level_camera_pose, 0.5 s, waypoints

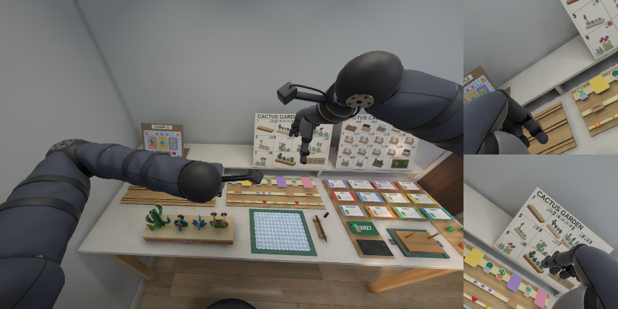R 183 262 339, 0 100 0, 8 0 100, 96, tips 15 -12 123, 21 106 124, 4 106 125, -13 107 122, -28 104 102. L -40 400 292, 4 100 7, 8 7 -99, 5, tips 15 -32 124, 16 -61 126, 6 -43 74, -10 -40 66, -22 -39 60. Base. Head 5 41. Camera 729, 0 66 75, 100 0 0
R546565335500600500508500600096t500500500i500500500m500500500r500500500l500500500 L490600323504600507508507401005t500500500i500500500m500500500r500500500l500500500 B500500500 E500500

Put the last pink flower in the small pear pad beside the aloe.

L492594324504600507508507401006 E501501
